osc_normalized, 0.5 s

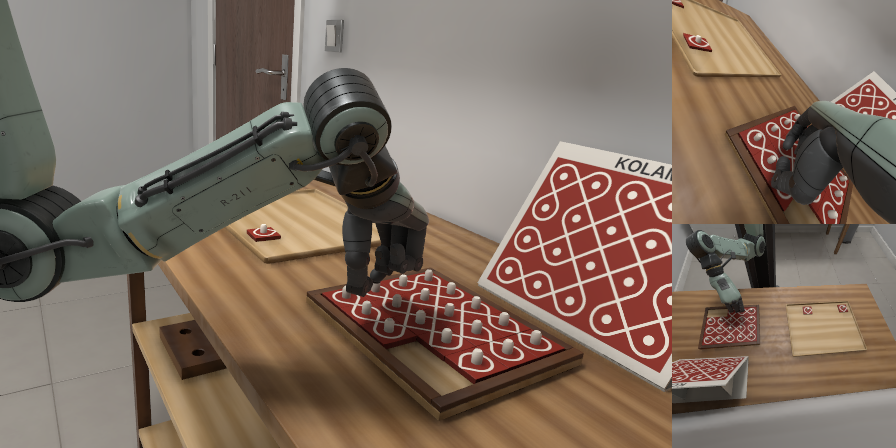R 477 -220 56, 2 -1 -100, 97 26 2, 5, tips 22 39 128, 24 74 130, 8 53 87, -13 49 78. Base. Camera 13 -619 340, 66 68 -31, 73 -68 7

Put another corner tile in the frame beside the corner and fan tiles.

[0.173, 0.732, 0.040, 0.003, 0.028, 0.169, 0.91, 0.000, 0.000, 0.000, 0.000, 0.000, 0.000, 0.000, 0.000, 0.000, 0.000, 0.000, 0.000, 0.000, 0.000, 0.000]
